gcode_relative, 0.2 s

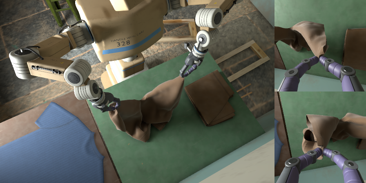R 402 -251 317, 16 25 -95, -1 97 26, 0, tips 0 -3 145, 0 12 146. L 402 136 317, 16 -26 -95, 1 97 -26, 0, tips 0 6 147, 0 -11 148. Base. Camera 635 -255 1159, -29 15 -94, 44 90 1

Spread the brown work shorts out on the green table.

T1 G91 G1 X-0.3 Y-0.8 Z3.1 A0.0 B-0.3 C0.2 S0.0
T2 G91 G1 X-0.1 Y2.1 Z2.8 A0.1 B-0.2 C-0.3 S0.0
